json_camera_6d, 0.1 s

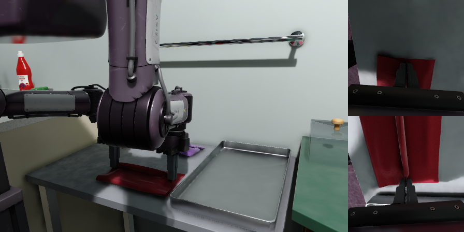R -5 172 756, -3 99 11, 47 -8 88, 2. L -197 156 856, -4 99 11, 47 -8 88, 3. Base. Camera 1104, -4 -97 -25
{"right": {"position": [-0.005, 0.172, 0.756], "rotation": [-0.883, -0.081, 0.462, 0.468, -0.080, 0.880], "gripper": 0.002}, "left": {"position": [-0.197, 0.156, 0.856], "rotation": [-0.881, -0.082, 0.466, 0.472, -0.076, 0.878], "gripper": 0.003}, "base": [0.000, 0.000, 0.000]}

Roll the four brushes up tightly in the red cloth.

{"right": {"position": [-0.004, 0.171, 0.758], "rotation": [-0.884, -0.083, 0.460, 0.465, -0.065, 0.883], "gripper": 0.020}, "left": {"position": [-0.196, 0.156, 0.858], "rotation": [-0.881, -0.088, 0.465, 0.470, -0.064, 0.880], "gripper": 0.021}, "base": [0.000, 0.000, 0.000]}
